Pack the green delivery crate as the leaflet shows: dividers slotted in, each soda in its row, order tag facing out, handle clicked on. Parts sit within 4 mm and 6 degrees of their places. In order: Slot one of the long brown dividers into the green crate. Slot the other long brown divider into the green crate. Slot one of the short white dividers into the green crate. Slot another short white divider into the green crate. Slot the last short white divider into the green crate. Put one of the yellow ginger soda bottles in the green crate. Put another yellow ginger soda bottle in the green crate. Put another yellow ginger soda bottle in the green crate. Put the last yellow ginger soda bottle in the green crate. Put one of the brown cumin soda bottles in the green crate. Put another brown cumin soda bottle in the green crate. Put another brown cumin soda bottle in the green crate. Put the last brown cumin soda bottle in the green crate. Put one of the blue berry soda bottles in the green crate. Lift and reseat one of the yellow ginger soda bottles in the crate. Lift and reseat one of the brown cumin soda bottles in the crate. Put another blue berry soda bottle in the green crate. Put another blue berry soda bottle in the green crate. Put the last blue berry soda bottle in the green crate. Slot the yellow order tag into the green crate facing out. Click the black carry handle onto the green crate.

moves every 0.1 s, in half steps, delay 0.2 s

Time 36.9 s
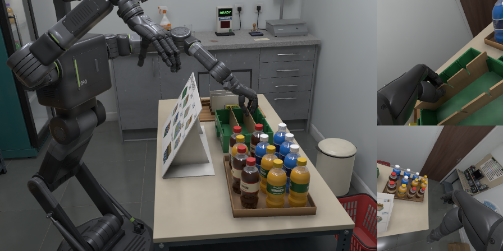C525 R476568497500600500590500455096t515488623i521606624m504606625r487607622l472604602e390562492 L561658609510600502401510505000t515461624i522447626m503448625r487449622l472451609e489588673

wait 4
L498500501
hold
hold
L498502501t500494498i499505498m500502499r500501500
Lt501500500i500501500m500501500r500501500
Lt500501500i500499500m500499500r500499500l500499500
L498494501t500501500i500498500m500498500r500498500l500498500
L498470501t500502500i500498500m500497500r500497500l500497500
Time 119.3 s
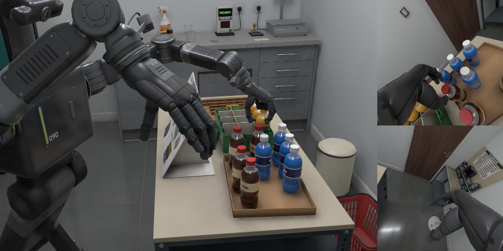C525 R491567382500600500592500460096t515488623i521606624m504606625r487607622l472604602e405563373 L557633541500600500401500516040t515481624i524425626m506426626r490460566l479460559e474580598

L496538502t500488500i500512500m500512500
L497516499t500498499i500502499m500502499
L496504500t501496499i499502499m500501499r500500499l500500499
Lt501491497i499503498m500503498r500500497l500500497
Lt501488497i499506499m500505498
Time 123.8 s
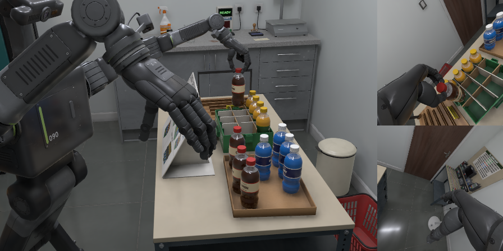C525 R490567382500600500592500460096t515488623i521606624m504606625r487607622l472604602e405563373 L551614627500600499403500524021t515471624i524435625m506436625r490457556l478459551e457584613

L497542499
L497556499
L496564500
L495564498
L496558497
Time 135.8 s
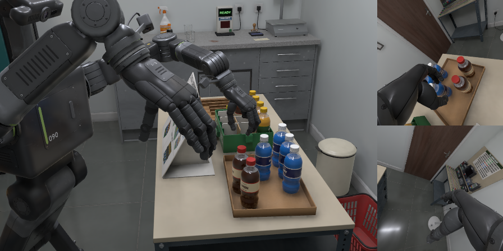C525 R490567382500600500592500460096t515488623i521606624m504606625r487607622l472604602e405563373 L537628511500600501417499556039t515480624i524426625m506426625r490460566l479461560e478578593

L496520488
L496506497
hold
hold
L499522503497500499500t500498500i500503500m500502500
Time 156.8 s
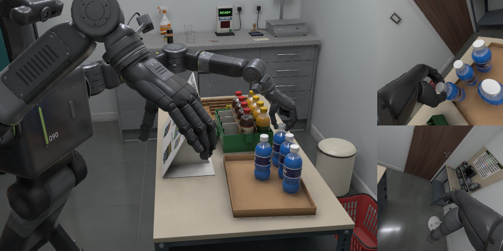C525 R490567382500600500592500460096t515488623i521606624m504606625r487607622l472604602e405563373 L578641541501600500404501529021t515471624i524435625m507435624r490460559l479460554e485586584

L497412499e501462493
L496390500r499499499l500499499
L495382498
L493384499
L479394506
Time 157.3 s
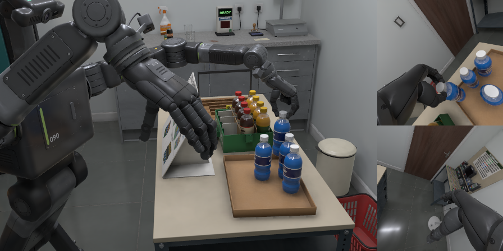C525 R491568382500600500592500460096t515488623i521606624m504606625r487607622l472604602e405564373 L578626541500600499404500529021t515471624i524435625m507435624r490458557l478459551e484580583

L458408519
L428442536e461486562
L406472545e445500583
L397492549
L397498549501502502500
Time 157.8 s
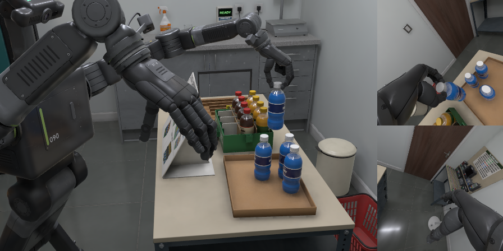C525 R491568382500600500592500460096t515488623i521606624m504606625r487607622l472604602e405563373 L570602545500600500404500529021t515471624i524435625m507435624r490458556l478459551e479573589

L398496546
L398498546
L398496546
L400496550
L417496566501502502500
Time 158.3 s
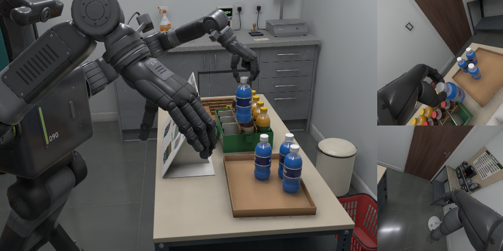C525 R490567382500600500592500460096t515488623i521606624m504606625r487607622l472604602e405563373 L543601558501600500404501529021t515471624i524435625m507435624r490458556l478459551e461581609

L439498584
L475496597
L504496603499502503500
L519498606
L523498605
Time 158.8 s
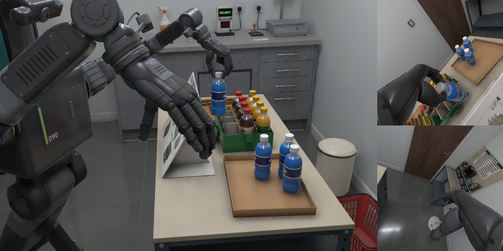C525 R490567382500600500592500460096t515488623i521606624m504606625r487607622l472604602e405563373 L525601577501600500405501530021t515471624i524435625m507435624r490458556l478459551e445592619

L521496606502502499500
L519494606
L519496606
L519502602
L518524585
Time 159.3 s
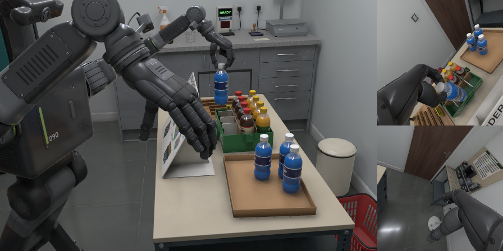C525 R490567382500600500592500460096t515488623i521606624m504606625r487607622l472604602e405563373 L531601606500600500405500532021t515471624i524435625m507435624r490458556l478459551e443592620

L513546563
L506552535502500499500
Re500500500 L499544512e489518505
L497524499
hold
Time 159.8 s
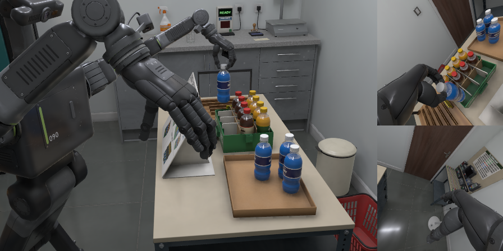C525 R490567382500600500592500460096t515488623i521606624m504606625r487607622l472604602e405563373 L535610627499600500405500532021t515471624i524435625m507435624r490458556l478459551e444591620

hold
hold
L497504499
L497514499
L496528497
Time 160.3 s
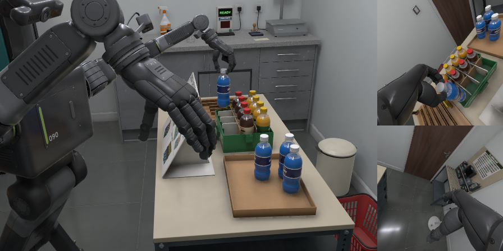C525 R490567382500600500592500460096t515488623i521606624m504606625r487607622l472604602e405563373 L535613627500600500405500532021t515471624i524435625m507435624r490458556l478459551e443593620

L496540497
L496556497
L497566499501500497500
L497566499
L497558499
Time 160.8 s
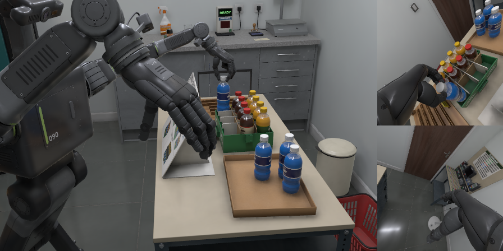C525 R490567382500600500592500460096t515488623i521606624m504606625r487607622l472604602e405563373 L535623627500600500405500532021t515471624i524435625m507435624r490458556l478459551e440596621

L496546497500500500500
L498534496
L499518498
L499508498
hold
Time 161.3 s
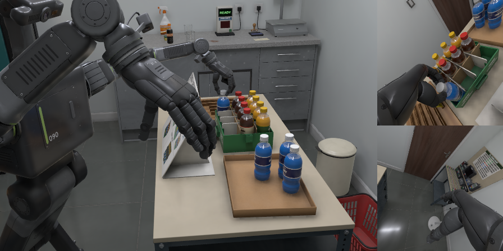C525 R490567382500600500592500460096t515488623i521606624m504606625r487607622l472604602e405563373 L535639627500600501405500532021t515471624i524435625m507435624r490458556l478459551e437597622

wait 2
L497500499t501494499i499503500m500503499
Lt500501500i500501500m500501500
Li500499500m500499500
Lt500501500i500498500m500498500
L497498499t500501500i500497500m500497500
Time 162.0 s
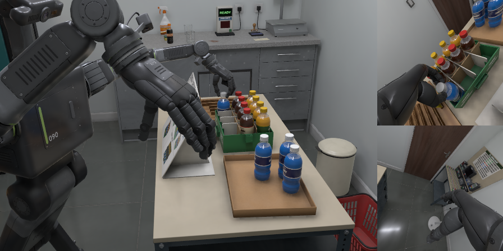C525 R490567382500600500592500460096t515488623i521606624m504606625r487607622l472604602e405563373 L535640627501600500405500532023t515473624i524435625m507435624r490458556l478459551e437597622

L499492498t500503500i500497500m500497500e499506498
L498470496t500507500i500494500m500493500r500500503l500500502e504504498
L502448495r500501504l500501503e510496497
L521438488500496500500i500496500m500496501r501503505l501502506
L542444477500490500500r500501506
L566464467500480500500l500500503
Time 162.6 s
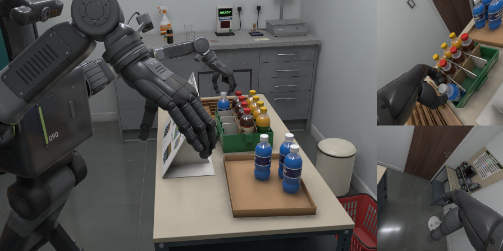C525 R490567382500600500592500460096t515488623i521606624m504606625r487607622l472604602e405563373 L535635627501600500405500532036t515479624i524428625m507427624r490458559l478459553e438598622

L581486460501474502500r500499503l500500502
L590496455501472502500r500500502
L590500455500472500500
L575502463501474497500t500501501l501500501
L555508471501478497500
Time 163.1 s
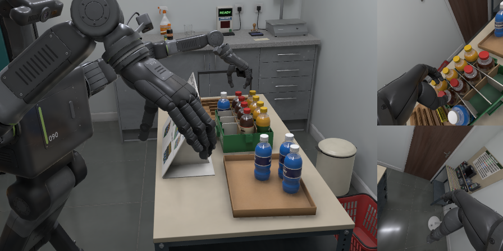C525 R490567382500600500592500460096t515488623i521606624m504606625r487607622l472604602e405563373 L553628619499600500401499514039t515480624i524426625m507426625r490460565l478461558e453588615

L536518482
L521526489500496500500e522494478
L509518496
L501504497
hold
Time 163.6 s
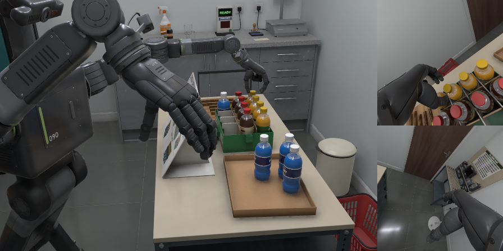C525 R490567382500600500592500460096t515488623i521606624m504606625r487607622l472604602e405563373 L567632612499600500400499499040t515481625i524426625m507426625r490460566l479461559e466584606

hold
L493520495501500497500t500496500i500503500m500503500
L492542493t500490500i500509500m500509500
L493536495t500488500i500512500m500512500
L495516498t500494498i499502499m500503499
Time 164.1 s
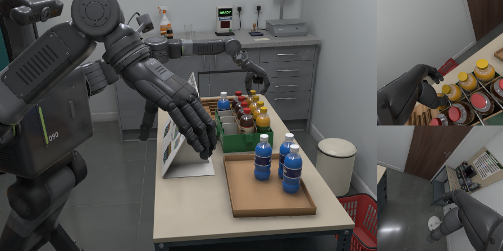C525 R490567382500600500592500460096t515488623i521606624m504606625r487607622l472604602e405563373 L568635611500600500400500499039t515480625i524427625m507427625r490460566l479461559e466585606

Lt501492497i499502499m499502498r500500498l500500498
Lt501487495i499504498m499504497r500500497
L497498499t501489497i499506499m500506498r500500497l501500497
Li499507498r500500497
Lr500500497l501500498
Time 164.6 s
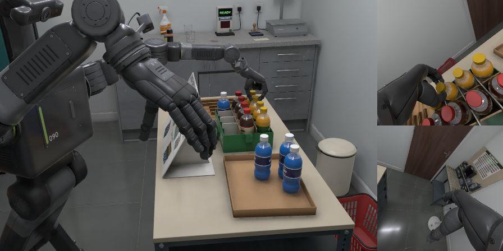C525 R490567382500600500592500460096t515488623i521606624m504606625r487607622l472604602e405563373 L567640611500600500400500499021t515470623i524433625m506433625r490460564l479461558e465586607

Lr500500497l500500498
Lr500500497l500500498
hold
L497494499i499505499r500499497l500499498
L498480501
L501458502
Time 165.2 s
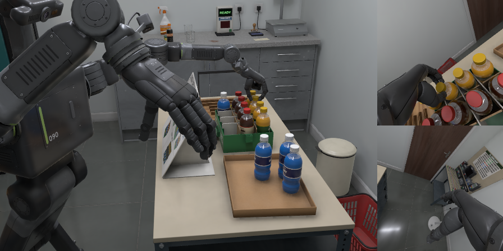C525 R490567382500600500592500460096t515488623i521606624m504606625r487607622l472604602e405563373 L567640611500600500400500499021t515470623i523434625m506434624r490460559l479460554e465586607

L501430502r500499499l500499499
L497410499
L496406497
L496416497i500506498r499499499l500499499e510472488
L497432499e507470487
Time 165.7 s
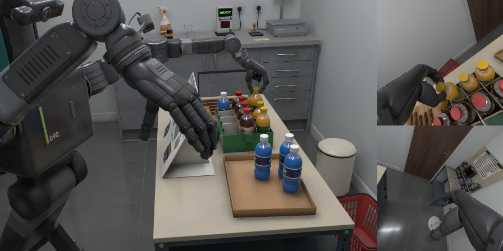C525 R491567382500600500592500460096t515488623i521606624m504606625r487607622l472604602e405563373 L568629612500600500400500499021t515470623i523434625m506434625r490459557l478459552e465583607

L497450499e506482490
L497472499e505492493
L496488497
hold
hold
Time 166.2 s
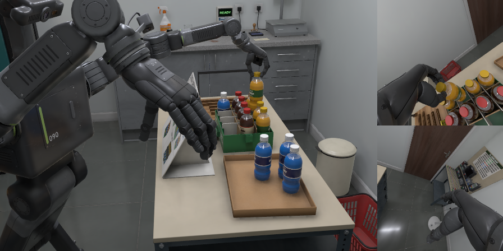C525 R491567382500600500592500460096t515488623i521606624m504606625r487607622l472604602e405563373 L568614612500600500400500499021t515470623i524434625m507434625r490458556l478458551e467578604

L497502499
L497512499
L496528500
L496540500
L497556499t500489498i499506499m499506498r500499500
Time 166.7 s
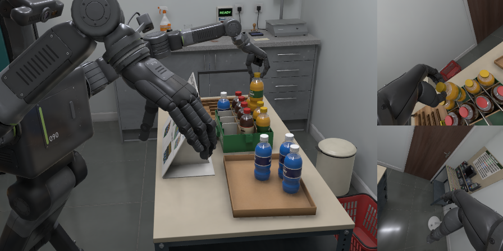C525 R490567382500600500592500460096t515488623i521606624m504606625r487607622l472604602e405563373 L568615612500600500400500499021t515470623i524434625m507434625r490458556l478458551e467579605

L496564497500500500500
L495564498
L496558497t500488497i499507498m500507498
L496546497
L497532499
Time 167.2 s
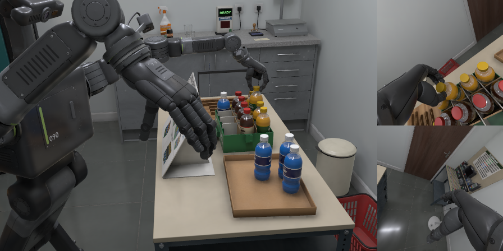C525 R491567382500600500592500460096t515488623i521606624m504606625r487607622l472604602e405563373 L568631612500600500400500499021t514470624i524434625m506434625r490457556l478458551e466584606

L496518500
L496508500
hold
Lt502487496
L497498499
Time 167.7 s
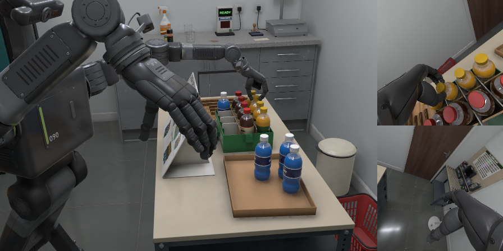C525 R491567382500600500592500460096t515488623i521606624m504606625r487607622l472604602e405563373 L568640612500600500400500499020t514470624i524435625m506434625r490457556l478458551e466586607

hold
L497500499t501490498i499505499m500505499
Lt500497500i500502500m500502500
L496502497t500501500i500499500m500499500
Lt500501500i500499500m500499500
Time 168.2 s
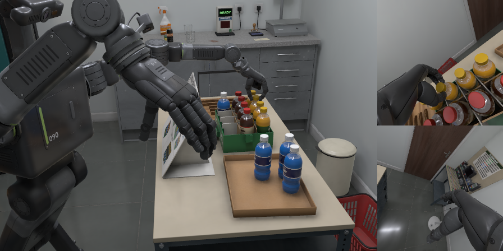C525 R490567382500600500592500460096t515488623i521606624m504606625r487607622l472604602e405563373 L568640612500600500400500499021t514470624i524435625m506434625r490457556l478458551e466586606

Lt500502500i500498500m500498500
L497496499t500502500i500498500m500498500
L496488500t500507500i500494500m500494500r500501501l500501501
L495464498t501508500i500493500m500493500r500501502l501502504
L493444499500498500500i499494500r500502506l500501503
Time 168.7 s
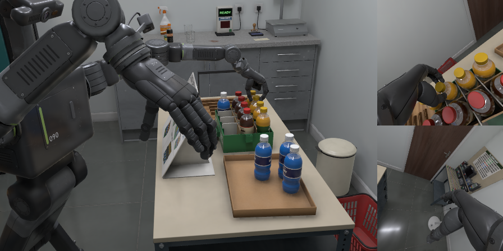C525 R491567382500600500592500460096t515488623i521606624m504606625r487607622l472604602e405563373 L568641612500600500400500499027t514473624i525432625m506431625r490457556l478458551e466587606

L483442497500490500500i499498500m500499500r500501504l501502505e485480510
L474452497500482500500r500502504l500500503e478484518
L474468497500474500500r500502503l500500503e478498518
L477484498501466502500r500501503l500500502
L477492498500462500500
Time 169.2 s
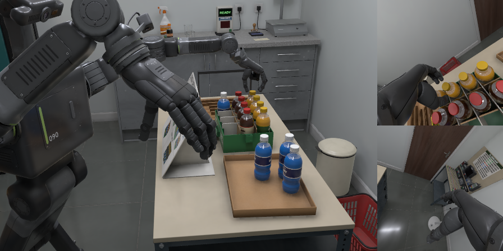C525 R490567382500600500592500460096t515488623i521606624m504606625r487607622l472604602e405563373 L564629611500600500401500490040t515480624i524425625m506426625r490460562l478460557e462583609

L476496496500462500500l501500501
L476496496500464500500r500499501l501500501
L479496497500464500500r500499501
L479498499500462500500r500499501l500501501
L481500498500462500500
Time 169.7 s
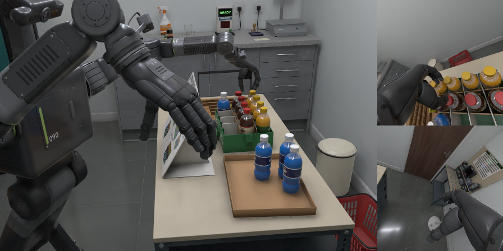C525 R490567382500600500592500460096t515488623i521606624m504606625r487607622l472604602e405563373 L559628611500600500409500458040t515481624i524426625m506426625r490460565l479460559e458585612

L480502496500466500500
L479504497501472502500
L477516498501484502500
L477526498
L484520499
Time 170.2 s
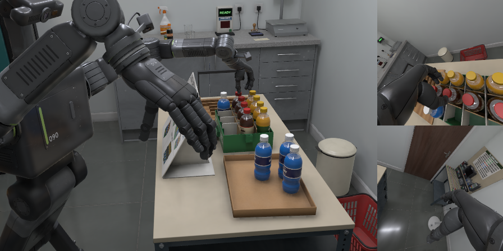C525 R490567382500600500592500460096t515488623i521606624m504606625r487607622l472604602e405563373 L554629611500600500426500433040t515481624i524426625m506426625r490460566l478461560e458585612

hold
L496498497
hold
L497500499t500497500i500502500m500503500
L498522501t500491500i500508500m500509500
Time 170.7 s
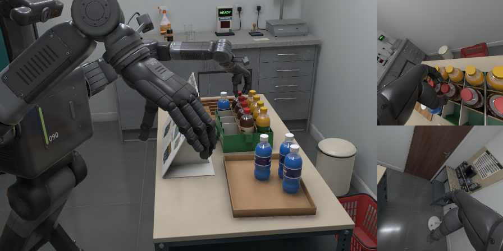C525 R490567382500600500592500460096t515488623i521606624m504606625r487607622l472604602e405563373 L552633611499600500427500432040t515481624i524426625m506426625r490460566l478461560e456587613

L498542501499500498500t500488500i500511500m500512500
L498534501t500498500i500503500m500501500
L497514499t501496499i500501500m500502499r500500499l501500499
L497504499t501492497i499502499m500503498r500500497l501500497
Lt501491497i499504499m500505498
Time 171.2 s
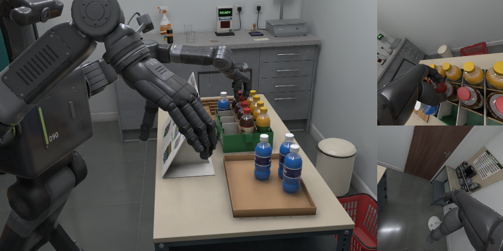C525 R490567382500600500592500460096t515488623i521606624m504606625r487607622l472604602e405563373 L552640611500600500427500432025t515473625i524433625m506433626r490460566l478461560e456588614

Lt501491498i499505499m500506498r500500497l501500497
Lt500490498i500506499m500506498r500500497
Lt500489497m500507498l500500498
Lt501488497i499506498r500500497l500500498
Li499506498m500507498l500499498
Lr500499497l500499498
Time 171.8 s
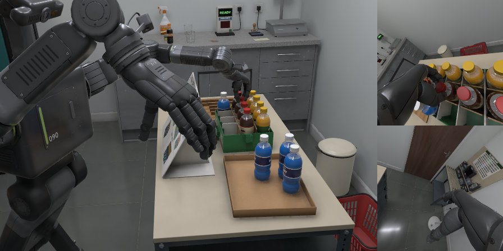C525 R490567382500600500592500460096t515488623i521606624m504606625r487607622l472604602e405563373 L552641611500600500427500432021t515470624i524434625m506435625r490460561l479461555e456588614

L496494497
L496478496l500499498
L493456495t501487497r500499499
L493430495
L494410496
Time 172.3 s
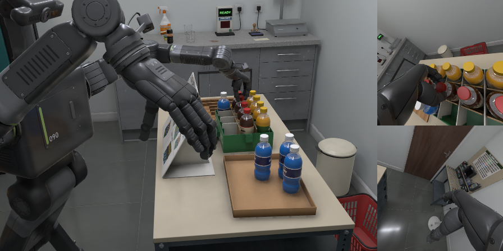C525 R491567382500600500592500460096t515488623i521606624m504606625r487607622l472604602e405563373 L552638611500600500427500432021t515470624i524434625m506435625r490459557l478459552e456588614

L496408497r499499499l500499499
L499416498e513476489
L499434498501500502500e509476491
L497450499
L497472499
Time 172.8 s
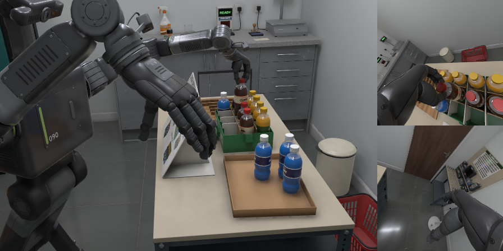C525 R490567382500600500592500460096t515488623i521606624m504606625r487607622l472604602e405563373 L551618610500600500427500432021t515470624i524434625m506435625r490458556l478458551e457585613

hold
L496494500
hold
L496496497
L497502499
